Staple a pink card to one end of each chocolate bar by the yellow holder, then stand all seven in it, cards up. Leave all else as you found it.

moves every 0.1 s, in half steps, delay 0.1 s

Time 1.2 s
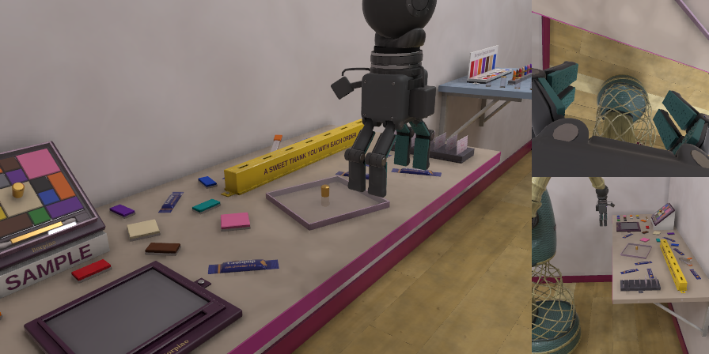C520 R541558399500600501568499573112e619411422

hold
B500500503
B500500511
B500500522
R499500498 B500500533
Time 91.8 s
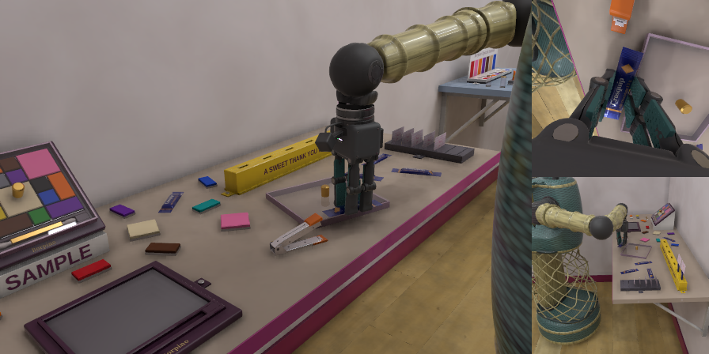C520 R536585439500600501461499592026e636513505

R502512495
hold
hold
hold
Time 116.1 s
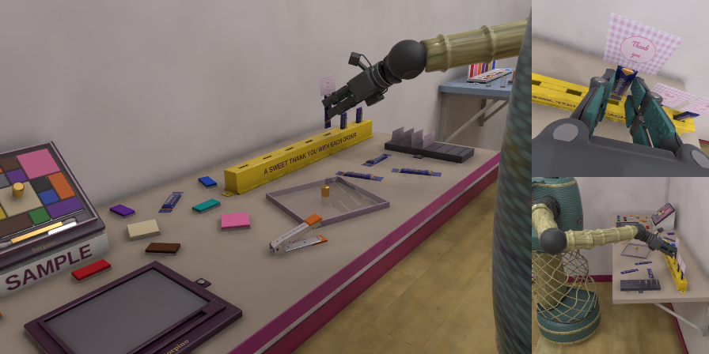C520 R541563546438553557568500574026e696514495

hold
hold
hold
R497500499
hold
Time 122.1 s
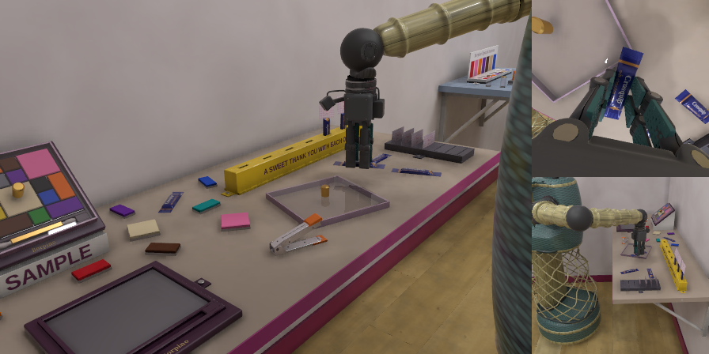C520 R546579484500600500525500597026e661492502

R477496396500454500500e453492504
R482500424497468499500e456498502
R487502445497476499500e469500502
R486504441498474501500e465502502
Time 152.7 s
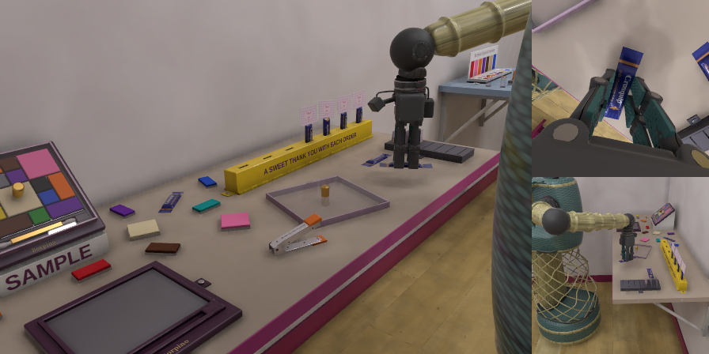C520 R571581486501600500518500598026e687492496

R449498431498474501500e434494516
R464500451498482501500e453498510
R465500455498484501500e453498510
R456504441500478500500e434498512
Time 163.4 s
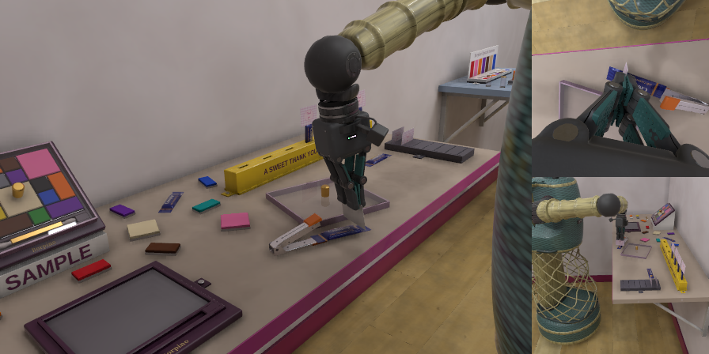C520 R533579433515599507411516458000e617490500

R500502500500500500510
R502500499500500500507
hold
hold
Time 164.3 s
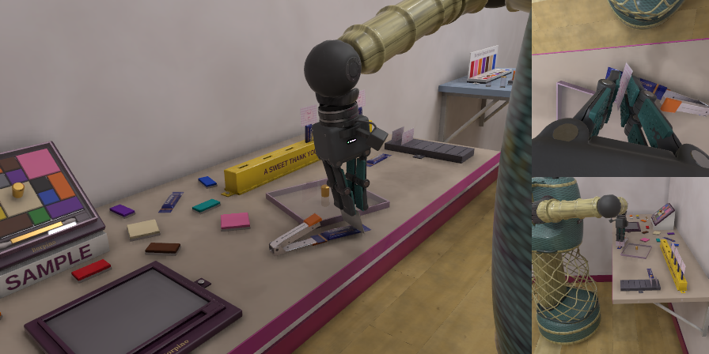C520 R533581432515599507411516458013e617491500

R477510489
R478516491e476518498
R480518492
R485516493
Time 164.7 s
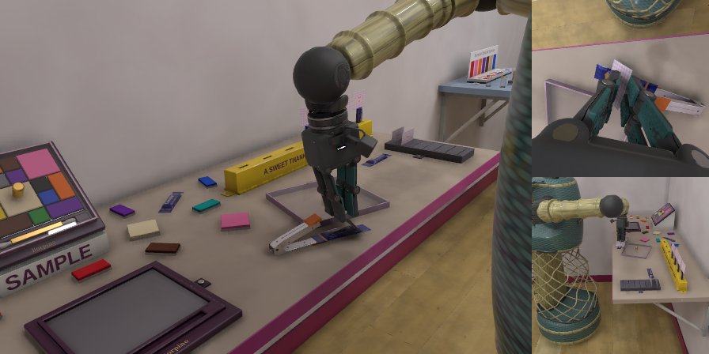C520 R528584430515599507411516458013e610494499

R490502495
R497488497
R510478505501504502500
R523478511503510501525
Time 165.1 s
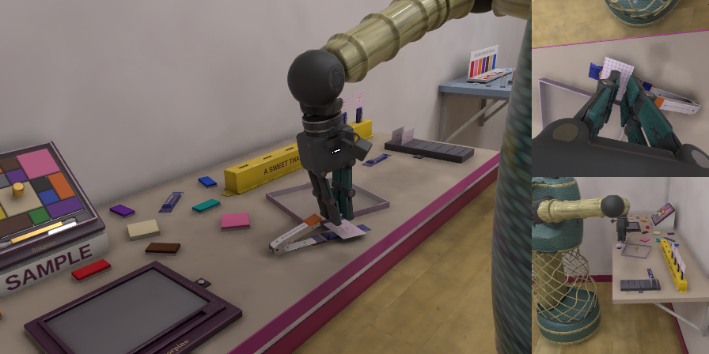C520 R526583430515599507411516458013e609493498

R525486511506522500500e522484503
R518496509511536501500e508488499
R515502507513548502500e501486496
R517502507513554502500e500480494
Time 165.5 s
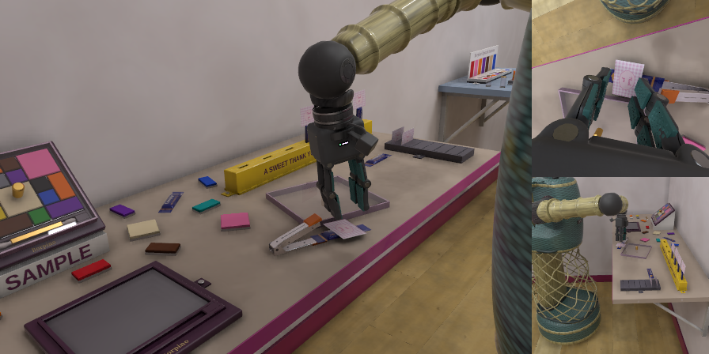C520 R531581432515598509404517478038e613490499

R519504506515556501500e499482496
R518506509515554501500e499486496
R516508509515554501500e499486496
R518508509513556502500e498486494
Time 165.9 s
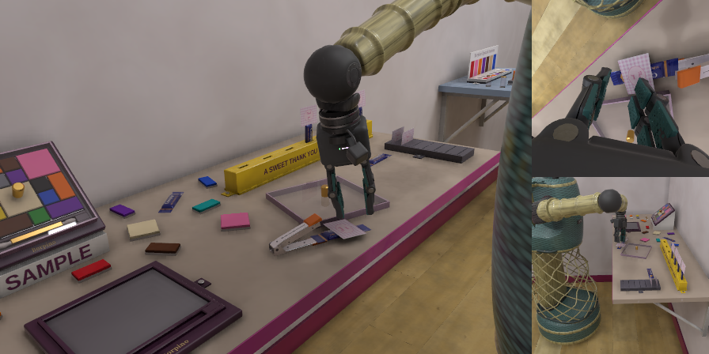C520 R535582434519597513403516520038e614486498

R517506507513556502500e499486496
R517506507515554501500e499490498
R518510509515554501500e499490496
R518510509515556501500e499490496
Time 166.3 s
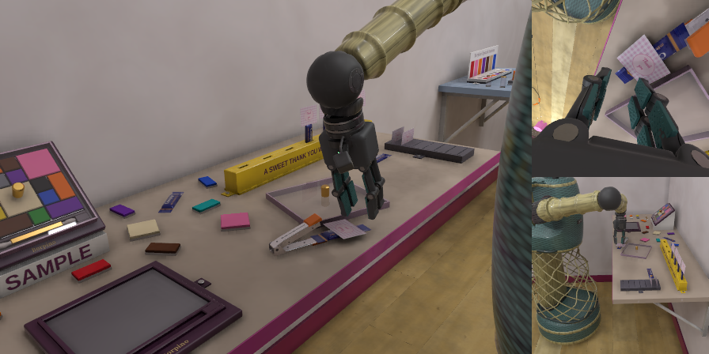C520 R539583435524596515420510559038e613483497

R518510509513554502500e501492497
R517512507513550500500e499494498
R513510506511540501500e499496498
R508506504507528502500e502498499
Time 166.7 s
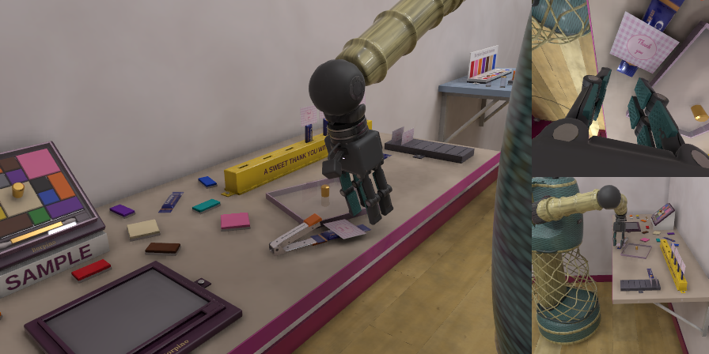C520 R543586437529595515451502587038e614481496

R504502501504514501500
hold
hold
hold
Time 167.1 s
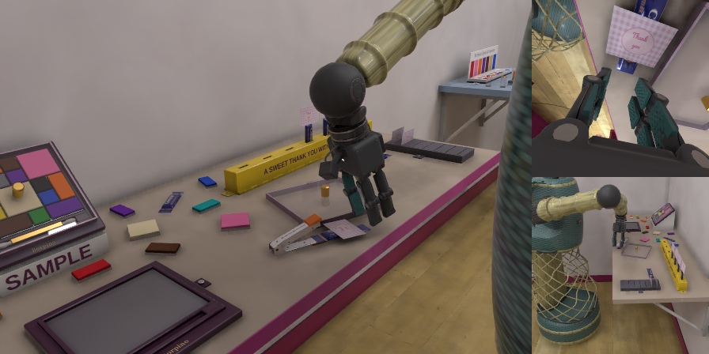C520 R544586438530594515457500590038e613481496

R493512498
R483522493
R470518487e467520496
R461504479
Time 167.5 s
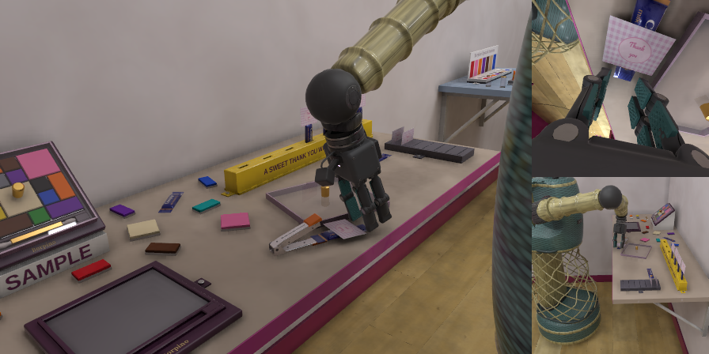C520 R541589437530594515457500590038e611482496

R456498477498500501500
R454496476e455506486
R454500478e455510486
R459502480500500500500e459508486
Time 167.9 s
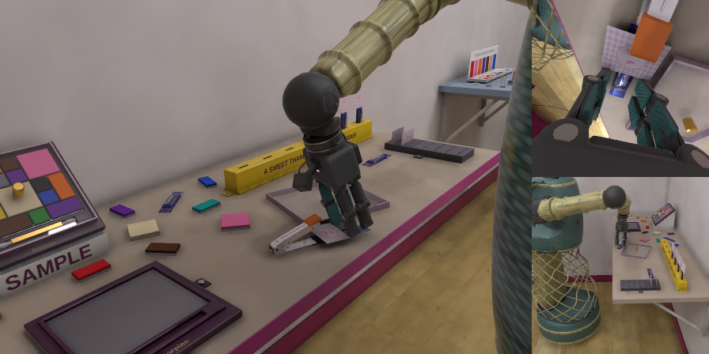C520 R532589432530594514457500590038e602484494

R470502485e468506488
R480500490e480504492
R490498495
hold
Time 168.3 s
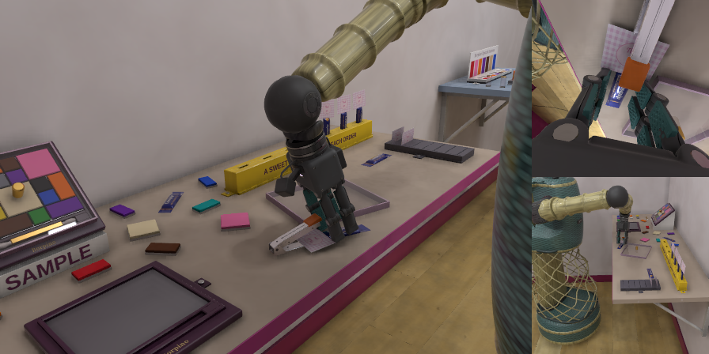C520 R525589429530594514457500590038e594486491

hold
hold
hold
hold
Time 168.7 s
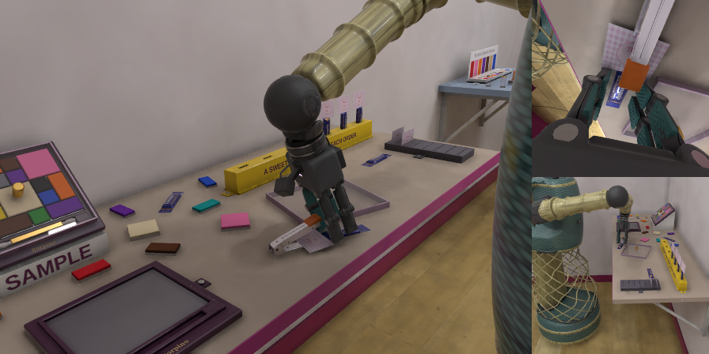C520 R525589429530594514457500590038e594486491

R501500502
hold
hold
hold
R504486501506500487500
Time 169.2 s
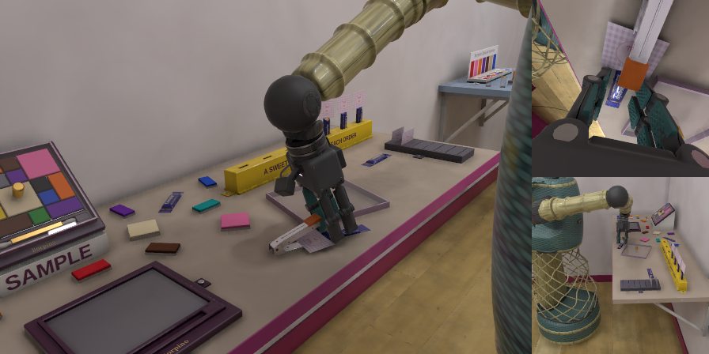C520 R526589429530594514457500590038e594486491

R509470501511502477462
R504452499510502480500e473466476
R494440496506500487500e485468482
R482446491504500492500e478472478
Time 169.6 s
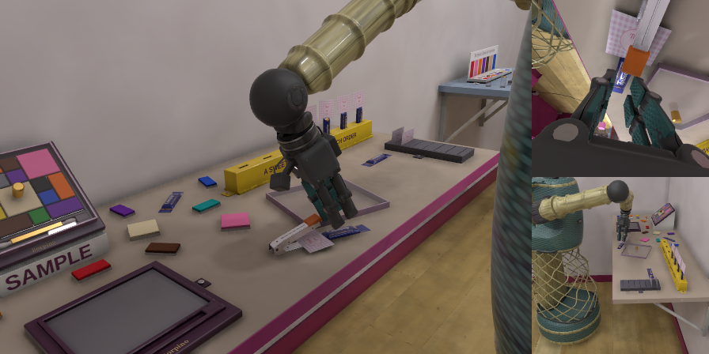C520 R526580429542589520457500591000e589479486

R469462483504500492500e463480473
R459488480e455498473
R465512484501500497500e459512480
R485528494e477518493
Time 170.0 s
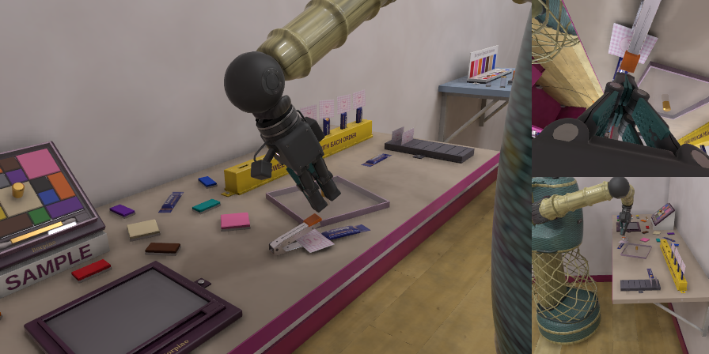C520 R519576426545587521457500591000e583477482

R505534502e492520503
R510534505e500518506
R508532504e498520505
R503532501e495520504
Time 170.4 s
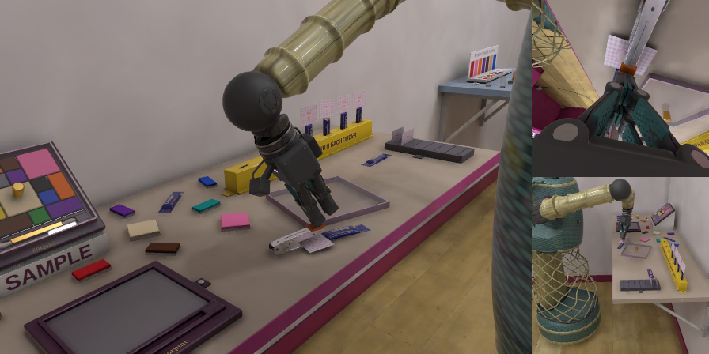C520 R520583426545587521458500591000e580481482

R500532500e492520501
R498528501
R498522501
R498510501
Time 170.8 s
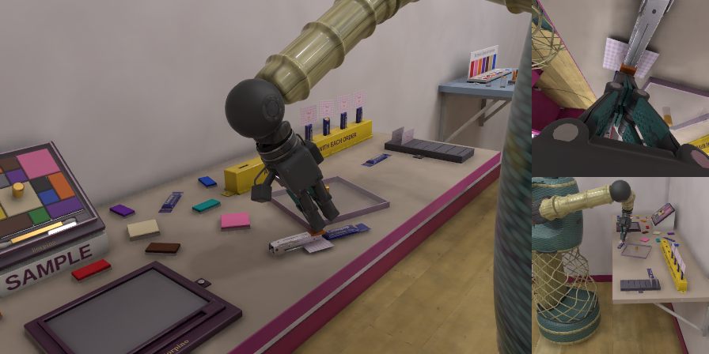C520 R520585426545587521458500591000e579482482

R497494499
R492476496e501488496
R489464493e501484496
R494462496e506482498
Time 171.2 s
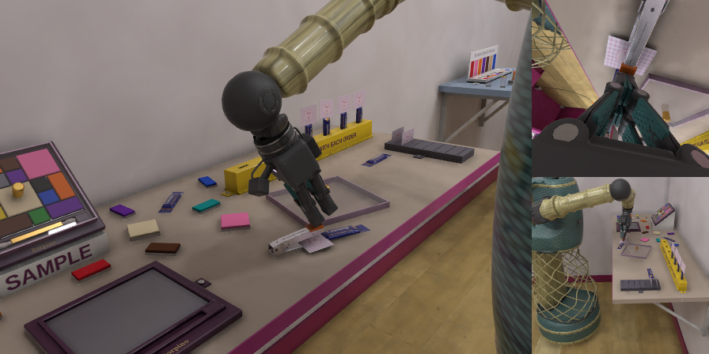C520 R519580426545587521457500591000e580480482

R503462501501500497532
R525478512502500495500
R545498520505500490500e520490508
R546520522504500488500e515506512
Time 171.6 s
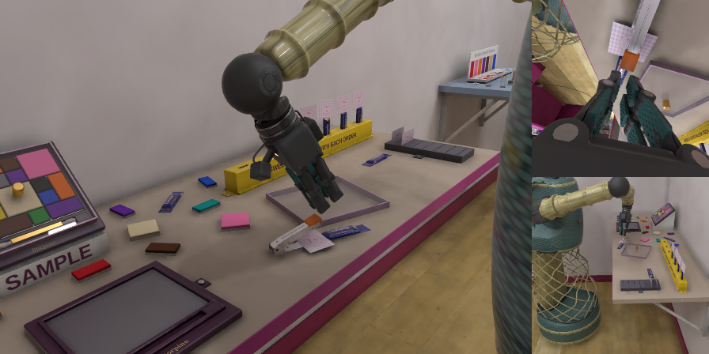C520 R522575427547585522457500591024e582476481

R533534516504500492500e505516509
R518540509498500505500
R510536503493498515500
R506520500494498513500
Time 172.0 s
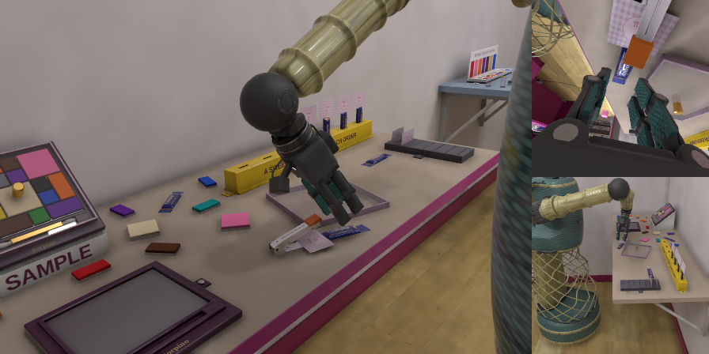C520 R528583430546586522457500590038e587480485

R502508499
hold
hold
R496510499
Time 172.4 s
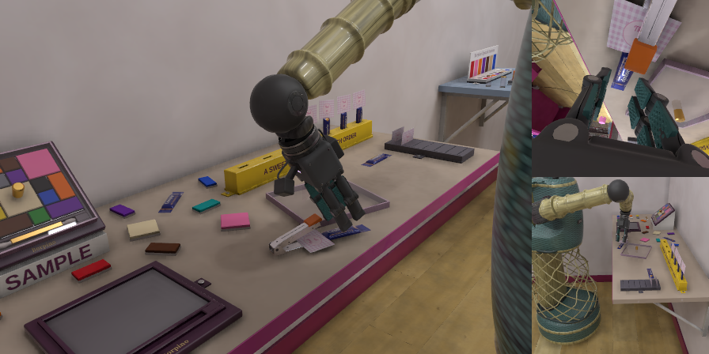C520 R529584430544587521457500590038e588480486

R493520498
R490524497e485520499
R490520497e487520500
R495512498
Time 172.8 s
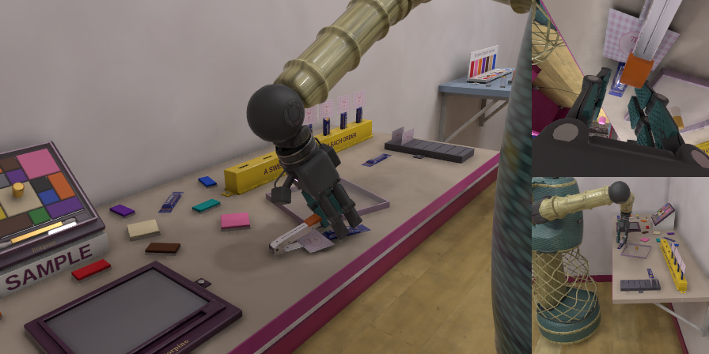C520 R527588430544587521457500590038e586482486

R499504498500500500486
hold
R500500500
hold
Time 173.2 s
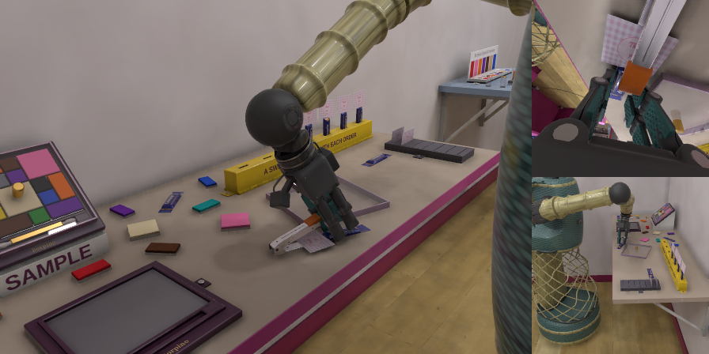C520 R527589430544587521457500590026e585484486

hold
hold
R503498501
R515490506
R530482513
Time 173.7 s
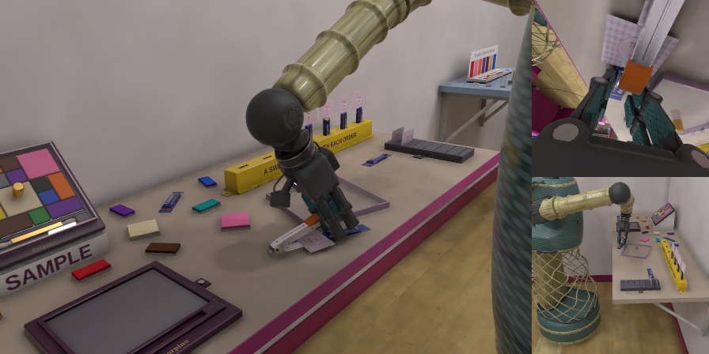C520 R527589430544587521457500590026e585484486

R546480522e549482519
R553478524e558484522
R539460522501502502500e556472515
R520440521502504506500e553458507
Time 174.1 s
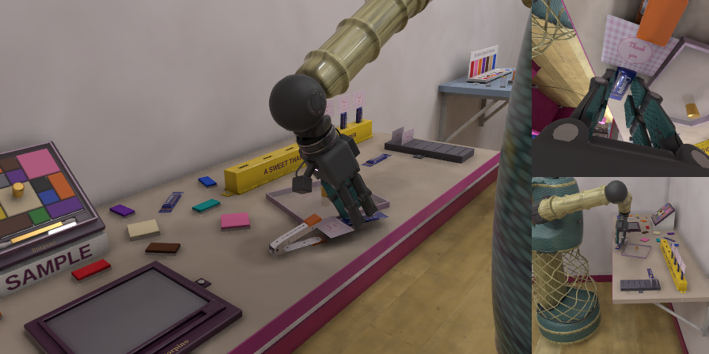C520 R537584435544587521457500590026e595480489

R502440535503510516500e567460511
R487454555503518528500e584472518
R480464572505524539500e599482523
R477468582507528544500e605488523
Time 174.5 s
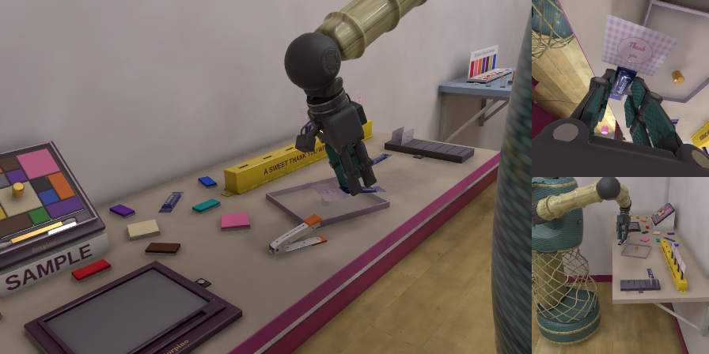C520 R536573444532593519466492594026e609472492

R474472583508528548500e604496519
R473476581508528548500e599506517
R474480583507528546500e592514515
R475482581507528546500e585518513
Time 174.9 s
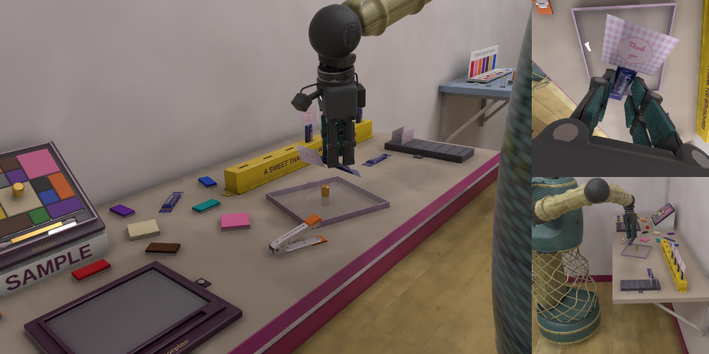C520 R531567461503598521492479598026e631471496

R479486568507524540500e569520510
R483490555507518532500e551520508
R485494543505514526500
R487496536503512522500
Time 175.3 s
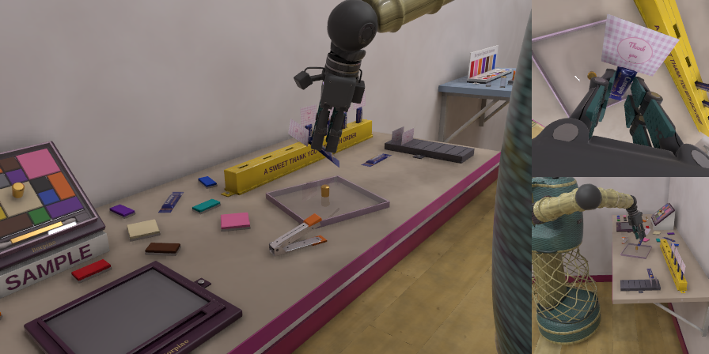C520 R526564476479594527516476596026e649476499

R485494548505516528500e538524506
R478492567509522537500e548538509
R477492580509526544500e554546511
R477494582507526546500e550556510
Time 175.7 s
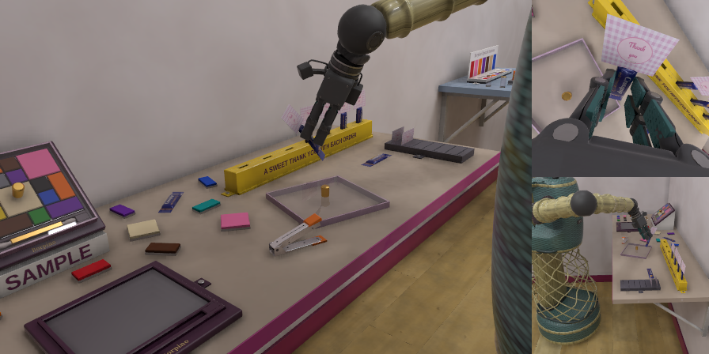C520 R523563487464587534533477592026e655480500

R475496582508528548500e544568512
R474500585508528548500e538576512
R477502582507526546500e529586511
R480504577509526544500
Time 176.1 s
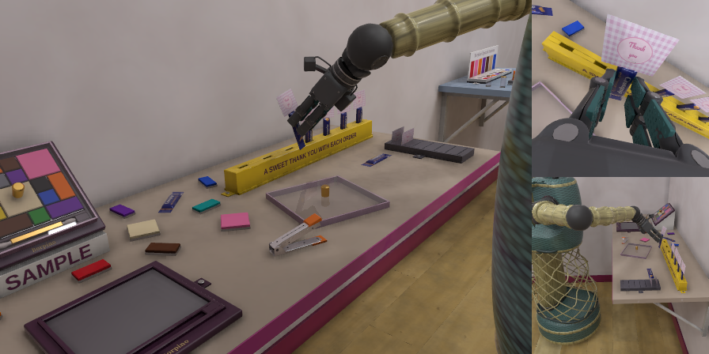C520 R517562505445569547556489582026e664493502

R485504560508520535500
R488506538506514523500
R492502520503508514500
hold
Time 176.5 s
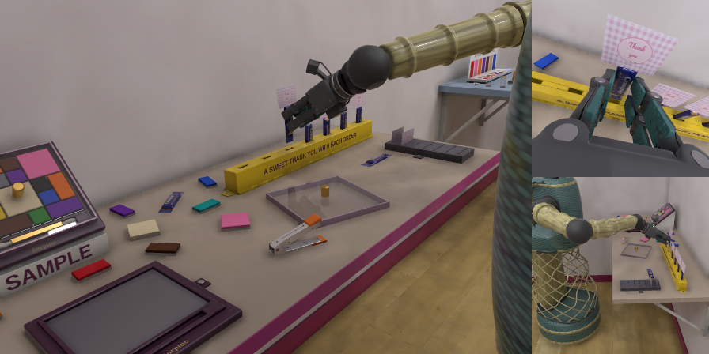C520 R514563517438554557568500573026e667509503

R500500500
hold
hold
hold
R498518501499500496500
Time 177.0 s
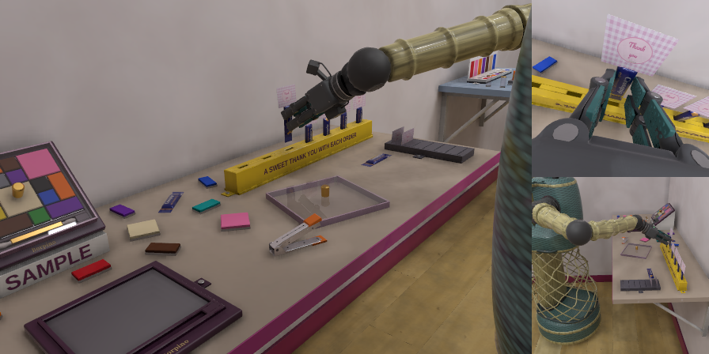C520 R514563517438553558568500573026e667510503

R494538502498500494500
R494542502
R496534501499500498500
R498530501
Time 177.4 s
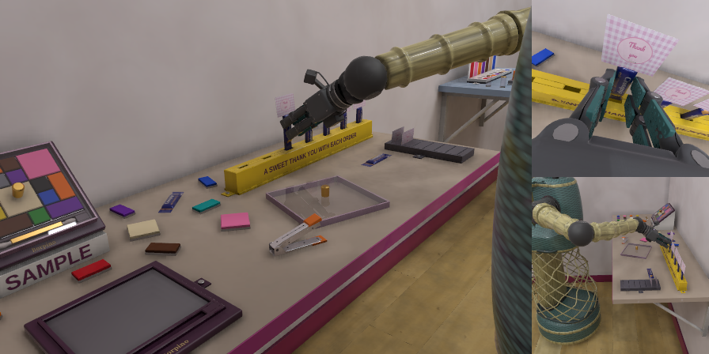C520 R513569517439555557568499573026e665512504

R497532499
R497534499
R500532500
R500520500
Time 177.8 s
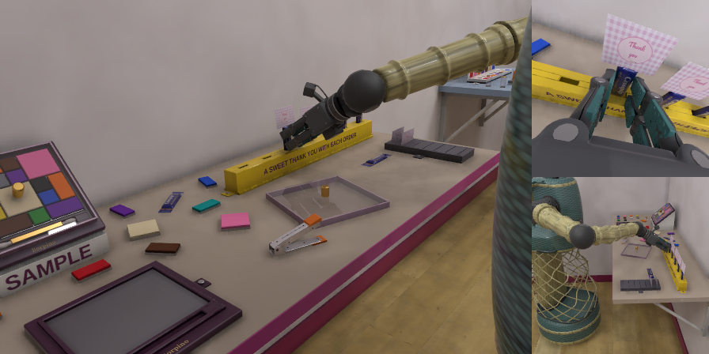C520 R513576517440556557568499573026e664516504

R499518503499500498512
hold
R497512503
hold
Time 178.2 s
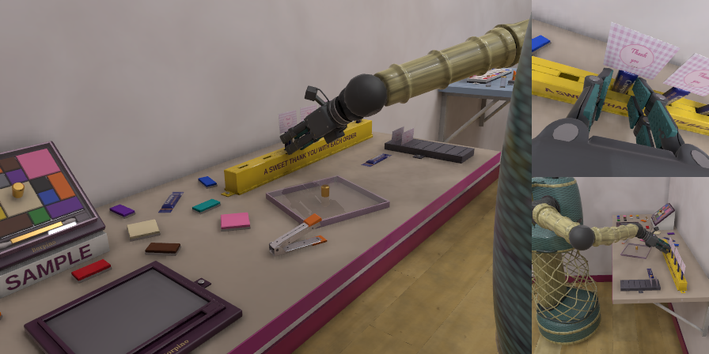C520 R513577517439556557568500573037e665516504

hold
hold
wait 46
R499508503
R513494489
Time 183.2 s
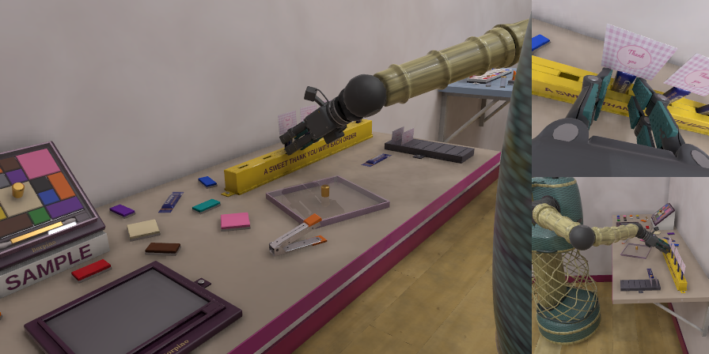C520 R513577517440556557568499573037e664516504

R525476474e526490495
R522440467497502499500e520472495
R510414467495506498503e503446497
R479402469488512496503e462426500
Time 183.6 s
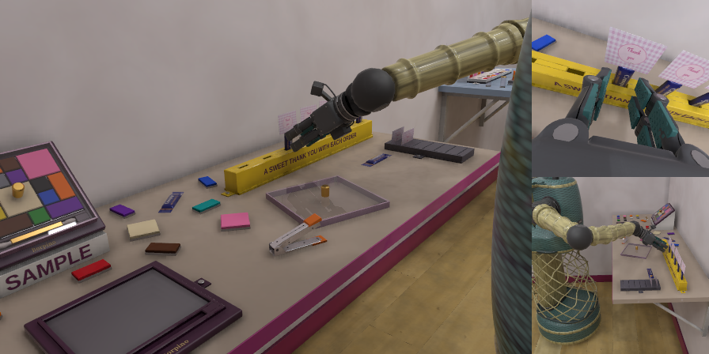C520 R518569512440557557569500572038e668510503

R449406469480516492500e425424503
R418430465473524488500e379436504
R403462457466530486500e349454499
R400484454464532487500e348472493
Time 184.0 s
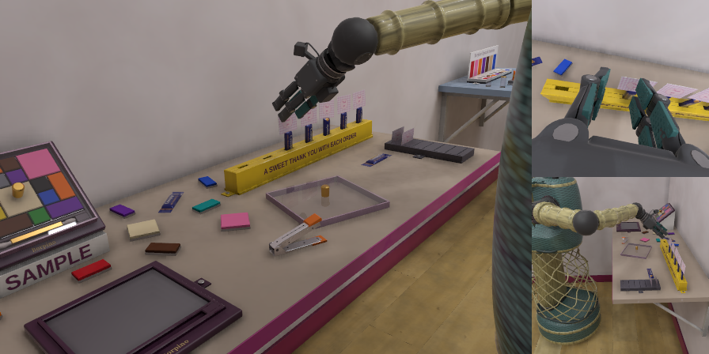C520 R508554506450567555577505564041e653499504

R407496456468528488500e363488488
R429504465476520491500e396498487
R449506475483514493500e428502489
R445512475480518492500e423510486
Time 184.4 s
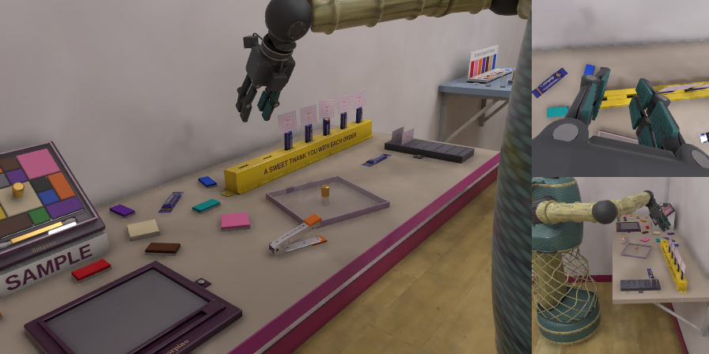C520 R488552497469583545590510543041e621496502

R425520467473524490500e395518477
R403534457466528488500e374530467
R395546452464532487500e367542457
R397560453464532487500e366552449
